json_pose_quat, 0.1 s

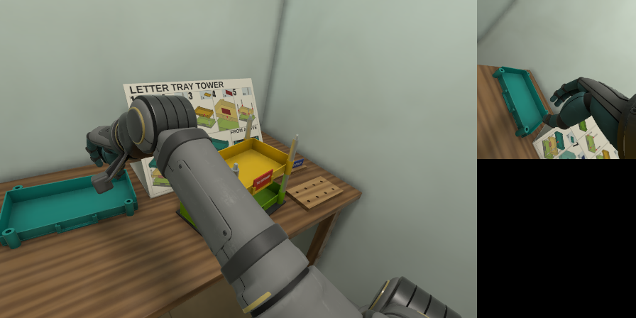R 565 220 189, 35 -10 -93, 93 14 33, 26, tips 13 20 105, 20 58 105, 6 58 105. Camera 172 360 450, 52 -68 -51, -75 -66 12
{"arm": {"position": [0.565, 0.220, 0.189], "rotation": [0.166, 0.651, 0.736, 0.080], "gripper": 0.026, "thumb": [0.013, 0.020, 0.105], "index": [0.020, 0.058, 0.105], "middle": [0.006, 0.058, 0.105]}}

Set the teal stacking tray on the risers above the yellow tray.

{"arm": {"position": [0.602, 0.261, 0.153], "rotation": [0.168, 0.686, 0.698, 0.121], "thumb": [0.012, 0.019, 0.105], "index": [0.019, 0.058, 0.105], "middle": [0.005, 0.058, 0.106]}}
